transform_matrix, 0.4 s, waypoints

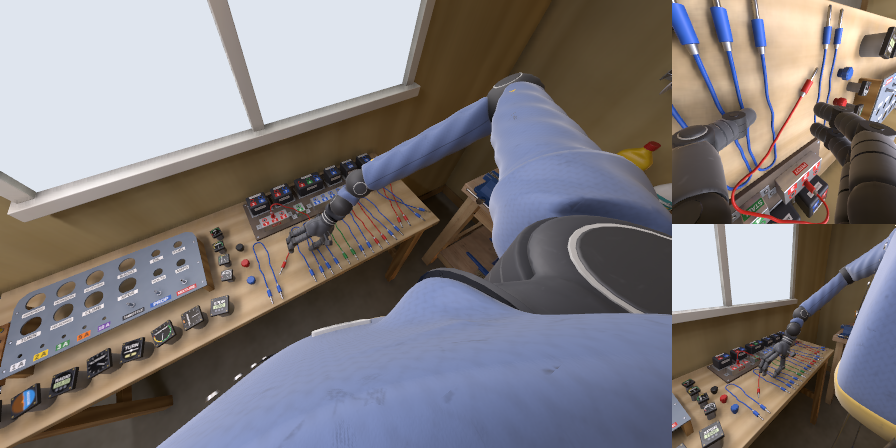R 554 -75 54, 5 62 -79, 6 78 62, 74, tips 0 -49 177, 15 48 178, -15 48 178. Base. Head -24 57. Camera 121 -35 855, 50 -22 -84, -40 -92 0
matrix: -0.996 0.065 0.054 0.554 0.084 0.783 0.616 -0.075 -0.002 0.619 -0.786 0.054; gripper: 0.074; thumb: 0.000 -0.049 0.177; index: 0.015 0.048 0.178; middle: -0.015 0.048 0.178
base: 0.000 0.000 0.000
head: -0.411 0.988

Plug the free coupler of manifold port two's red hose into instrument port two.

matrix: -0.997 0.068 0.043 0.553 0.080 0.784 0.616 -0.074 0.008 0.618 -0.786 0.062; gripper: 0.053; thumb: 0.000 -0.039 0.164; index: 0.015 0.035 0.162; middle: -0.015 0.035 0.162
head: -0.409 0.987
